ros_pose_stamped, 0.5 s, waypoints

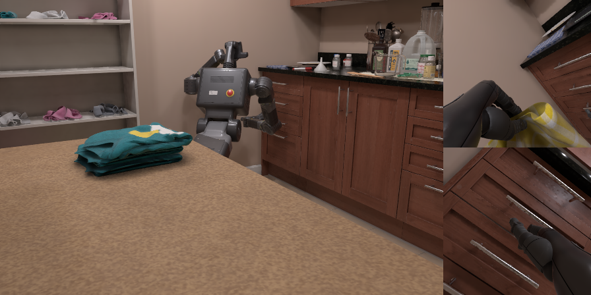R 732 -161 532, 66 -51 -56, 44 -34 83, 0, tips 65 95 80, 23 81 105, 5 84 111, -14 79 106, -31 69 91. L 556 60 901, 49 -9 -87, -85 14 -50, 0, tips 16 -38 125, 19 -53 126, 4 -53 125, -12 -46 121, -28 -49 109. Base. Camera -2181 -664 1122, 92 28 -26, 29 -96 -1
right_pose: {position: {x: 0.7318, y: -0.1608, z: 0.5324}, orientation: {x: 0.792, y: 0.389, z: 0.206, w: 0.422}}
right_gripper: {position: 0.0000}
right_thumb: {thumb_x: 0.0648, thumb_y: 0.0953, thumb_z: 0.0797}
right_index: {index_x: 0.0231, index_y: 0.0806, index_z: 0.1048}
right_middle: {middle_x: 0.0045, middle_y: 0.0843, middle_z: 0.1108}
right_ring: {ring_x: -0.0136, ring_y: 0.0785, ring_z: 0.1059}
right_little: {little_x: -0.0315, little_y: 0.0691, little_z: 0.0912}
left_pose: {position: {x: 0.5560, y: 0.0596, z: 0.9011}, orientation: {x: -0.625, y: 0.737, z: -0.198, w: 0.166}}
left_gripper: {position: 0.0002}
left_thumb: {thumb_x: 0.0161, thumb_y: -0.0379, thumb_z: 0.1254}
left_index: {index_x: 0.0190, index_y: -0.0530, index_z: 0.1262}
left_middle: {middle_x: 0.0039, middle_y: -0.0531, middle_z: 0.1252}
left_ring: {ring_x: -0.0123, ring_y: -0.0465, ring_z: 0.1209}
left_little: {little_x: -0.0278, little_y: -0.0486, little_z: 0.1093}
base: {forward: 0.0000, left: 0.0000, turn_left: 0.000}

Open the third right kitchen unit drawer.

right_pose: {position: {x: 0.7321, y: -0.1603, z: 0.5294}, orientation: {x: 0.792, y: 0.389, z: 0.206, w: 0.423}}
right_index: {index_x: 0.0234, index_y: 0.0807, index_z: 0.1052}
right_middle: {middle_x: 0.0045, middle_y: 0.0842, middle_z: 0.1108}
right_ring: {ring_x: -0.0135, ring_y: 0.0792, ring_z: 0.1065}
left_pose: {position: {x: 0.5573, y: 0.0593, z: 0.8993}, orientation: {x: -0.625, y: 0.737, z: -0.197, w: 0.166}}
left_gripper: {position: 0.0000}
left_thumb: {thumb_x: 0.0177, thumb_y: -0.0636, thumb_z: 0.1148}
left_index: {index_x: 0.0194, index_y: -0.0376, index_z: 0.1205}
left_middle: {middle_x: 0.0044, middle_y: -0.0469, middle_z: 0.1221}
left_ring: {ring_x: -0.0116, ring_y: -0.0453, ring_z: 0.1204}
base: {forward: -0.0001, left: 0.0000, turn_left: 0.000}
